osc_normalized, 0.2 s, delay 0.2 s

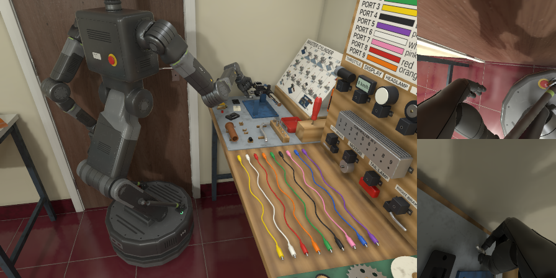R 592 -303 848, 19 -46 -87, 92 39 0, 1, tips 15 34 125, 16 56 126, 6 44 65, -10 43 57, -22 41 52. L -70 258 531, -11 -55 -83, 5 -84 54, 96, tips 15 12 123, 21 -106 124, 4 -106 125, -13 -107 122, -28 -104 102. Base. Camera -747 -974 1484, 69 49 -54, 58 -82 0

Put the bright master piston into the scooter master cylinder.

[-0.148, 0.059, 0.206, 0.014, 0.012, 0.087, 1.00, 0.000, 0.005, -0.006, 0.000, 0.000, 0.000, 0.000, 0.000, 0.006, 0.000, 0.000, 0.006, 0.002, -0.001, 0.014, 0.000, 0.000, 0.000, 0.000, 0.000, 0.000, -1.00, 0.000, 0.000, 0.000, 0.000, 0.000, 0.000, 0.000, 0.000, 0.000, 0.000, 0.000, 0.000, 0.000, 0.000, 0.000, 0.000, 0.000, 0.000]
